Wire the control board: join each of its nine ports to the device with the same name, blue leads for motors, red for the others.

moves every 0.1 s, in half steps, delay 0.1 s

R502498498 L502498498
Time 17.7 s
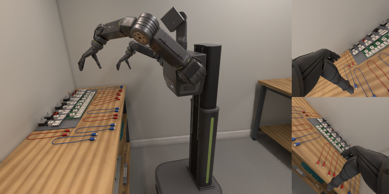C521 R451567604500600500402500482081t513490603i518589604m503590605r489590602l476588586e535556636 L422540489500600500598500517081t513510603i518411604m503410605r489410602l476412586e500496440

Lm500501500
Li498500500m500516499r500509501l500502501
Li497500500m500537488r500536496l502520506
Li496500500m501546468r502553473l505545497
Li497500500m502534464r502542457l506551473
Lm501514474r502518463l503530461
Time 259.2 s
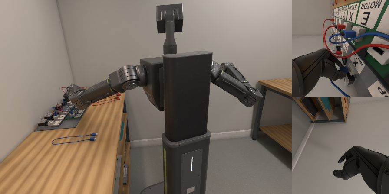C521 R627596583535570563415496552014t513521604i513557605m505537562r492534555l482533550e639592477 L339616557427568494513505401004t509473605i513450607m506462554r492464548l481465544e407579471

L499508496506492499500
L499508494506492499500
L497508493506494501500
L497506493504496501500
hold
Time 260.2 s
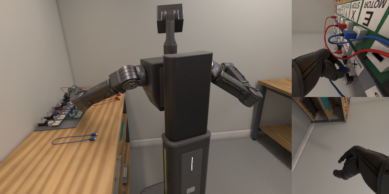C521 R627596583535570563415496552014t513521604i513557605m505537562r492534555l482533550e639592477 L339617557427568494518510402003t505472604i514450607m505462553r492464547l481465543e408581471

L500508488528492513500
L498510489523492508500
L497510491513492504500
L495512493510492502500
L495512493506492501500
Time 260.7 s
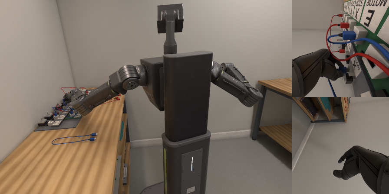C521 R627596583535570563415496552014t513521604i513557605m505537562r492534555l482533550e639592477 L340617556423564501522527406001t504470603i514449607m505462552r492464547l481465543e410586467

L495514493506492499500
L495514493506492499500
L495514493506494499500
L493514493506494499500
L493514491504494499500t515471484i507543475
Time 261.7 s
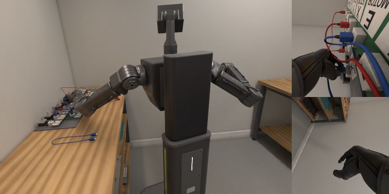C521 R628596584535570563415496552014t513521604i513557605m505537562r492534555l482533550e639592477 L340619557423564500527533410000t499462600i515446608m505463552r492464547l481465543e412590468

hold
hold
L494506489t517478490i506540479
L494504489t516480492i505538481
L494500489t516482493i505536483
L493498491t515483494i504535484
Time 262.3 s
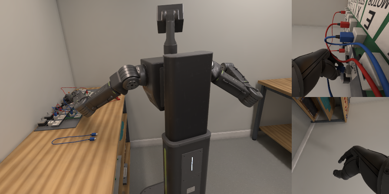C521 R627596584535570563415496552014t513521604i513557605m505537562r492534555l482533550e639592477 L340619556423564500527533410000t499463600i515446608m505463552r492464547l481465543e412590468

Li504534485
Lt514482493
L495504491500498500500t514481493i504533486
Lt514482493
hold
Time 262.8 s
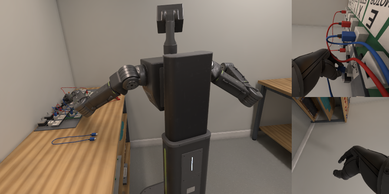C521 R627596584535570563415496552014t513521604i513557605m505537562r492534555l482533550e639592477 L340618556423564500527533410000t501466602i514447608m505463552r492464547l481465543e412589468

hold
Li504532486
L495506493494506499500t513483495i503529489
L497502495484516499500t513485496i503527490
L496500497476526500500t513486497i503525491
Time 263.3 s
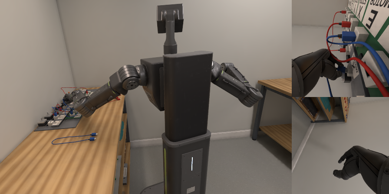C521 R627596584535570563415496552014t513521604i513557605m505537562r492534555l482533550e639592477 L340618556423564501526532409000t501468602i515448608m505463552r492464547l481465543e412589468

L496500497472528499500t512486497i502524492
L494498497478524500500i503523492
L497498495i504521493
L499498496t510484496
L499498496t509486496
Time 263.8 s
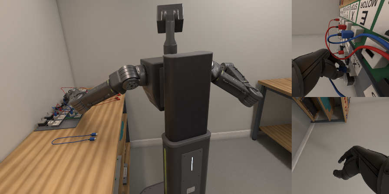C521 R627596584535570563415496552014t513521604i513557605m505537562r492534555l482533550e639592477 L340617556423564503512519402000t504468604i523452607m505463552r492464547l481465543e408582466

L498492498i493517494
L498486498
L500482498t510489497i494515494
L500484498t510490499i497513496m500500501
L500488498t510490499i498512496m500500502r500501502l501501502
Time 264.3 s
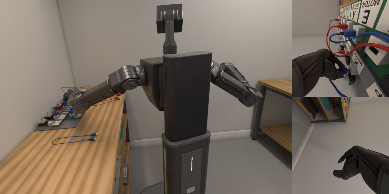C521 R627596583535570563415496552014t513521604i513557605m505537562r492534555l482533550e639592477 L339615556423564503512518402003t503472604i516451607m505463552r492464547l481465543e407582465

Lm500500503
Lr500501503l501501502
Lm500500502
hold
hold
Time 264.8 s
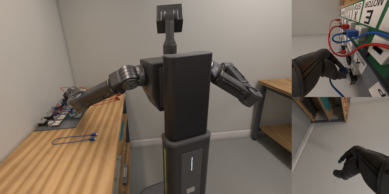C521 R627596583535570563415496552014t513521604i513557605m505537562r492534555l482533550e639592477 L339614556423564503512518402007t508477606i513452606m505463556r492465550l482466545e407581465

hold
hold
L502500502486496498500t503485496i502510497l500500501
L503502509474494498500
L505504509472494497500
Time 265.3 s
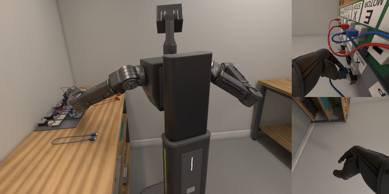C521 R627596583535570563415496552014t513521604i513557605m505537562r492534555l482533550e639592477 L339614556424565500513515402007t509478606i514453606m505463556r492465550l482466546e407581466

L505506507
L504506501t505484497i501510497
L500508498
L500508498
L500506498500502500500
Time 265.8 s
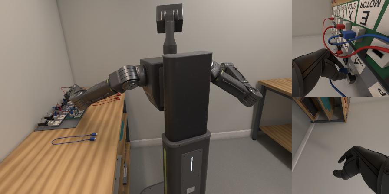C521 R627596583535570563415496552014t513521604i513557605m505537562r492534555l482533550e639592477 L339616557424565492515505401008t509478606i514453606m505463556r492465550l482466546e408580471

L502504498500510500500
L503502496502518500500
L501502496502508500500
L498502498500492500500
L498502502500474500500
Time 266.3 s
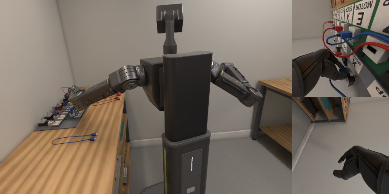C521 R627596583535570563415496552014t513521604i513557605m505537562r492534555l482533550e639592477 L340616557424565497509505401008t509478606i514453606m505463556r492465550l482466546e407580469

L499502504500470500500
L500502502500484500500t504482496i501512496
L500502498500502500500t505481496i502513496m500500499r500500499l500500499
Lt505480495i502514495r500499498l500499498
L499502496500508500500t505479495i502515495m500500498
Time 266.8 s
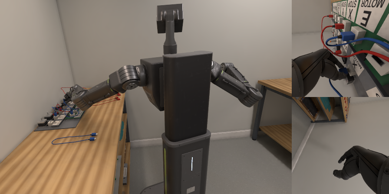C521 R627596583535570563415496552014t513521604i513557605m505537562r492534555l482533550e639592477 L340617557425565489518505402007t509478606i514453606m505463556r492465549l482466545e409581472

Lt505478494i503516494m500500498r500499498
Lm500500498l500499499
hold
hold
hold
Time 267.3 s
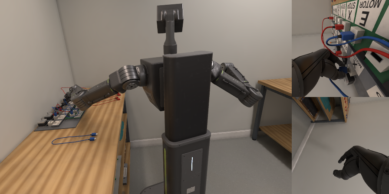C521 R627596583535570563415496552014t513521604i513557605m505537562r492534555l482533550e639592477 L340616557424565491517505402004t507474605i519451607m505463553r492464548l481465543e408581472

hold
L498500498t507480494i498521492
Lt508471489i499529486l501501500
L498498498t509465484i503536480
Lt509471489i506529487
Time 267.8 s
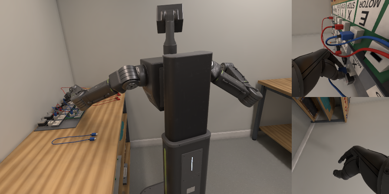C521 R627596583535570563415496552014t513521604i513557605m505537562r492534555l482533550e639592477 L340617557425565490517505402004t505474605i514452607m505463553r492464548l482465543e408581472

Lt508479494i503521492r499500499l500499499
hold
hold
hold
L503496496500502500500t509481495i503518494
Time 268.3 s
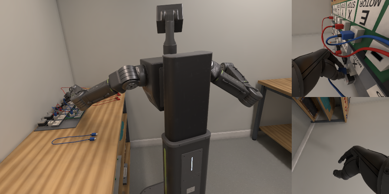C521 R627596583535570563415496552014t513521604i513557605m505537562r492534555l482533550e639592477 L339617557425565490517505402005t505475605i514452607m505463553r491464547l482464542e408581472

L501496496500504500500t508482496i502516495
L501494496t508484496i499514495
Lt508485497i497512496r500500501l500501501
L502496498t508485497m500500501
L502496498r500500502l501501502
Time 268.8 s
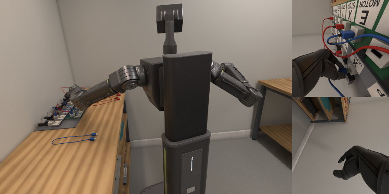C521 R627596583535570563415496552014t513521604i513557605m505537562r492534555l482533550e639592477 L339616557424565492515505401007t507477606i514453607m505463553r491464547l481465543e408580471

Li501511497m500500502
L500496498t506484497r500501501
Lr500501501
Lm500500501l500500501
hold
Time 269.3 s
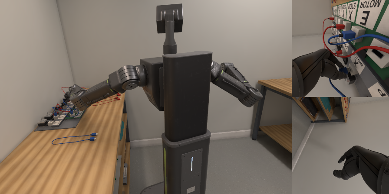C521 R627596583535570563415496552014t513521604i513557605m505537562r492534555l482533550e639592477 L340616557424565492515505401007t509478606i514453607m505463555r491465549l482466545e408580471

Lr500500501
hold
Lm500500501
L500500498500500498500
L500502500503500496500
L498502500503500494500
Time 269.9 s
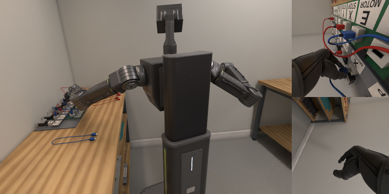C521 R627596583535570563415496552014t513521604i513557605m505537562r492534555l482533550e639592477 L339616557425566492515505401007t510478607i514453607m505463557r491465550l482466545e408580471

L500504500
L500502498500506498500
L501502496500516500500
L501502496
L500504498500500500500
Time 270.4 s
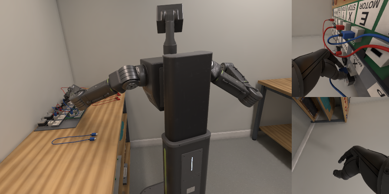C521 R627596583535570563415496552014t513521604i513557605m505537562r492534555l482533550e639592477 L339616557426567495511505401007t510478606i514453607m505463557r491465550l482466545e408580471

L498504500500482500500t504483496i502512496
L497504504500470500500t504482496i502513496m500500499r500500499
Lt504481495i502514495l500500499
L500502500500492500500t505479495i502515495m500500498r500499498
L501502496500506500500t505478494i502516494m500500498l500499498
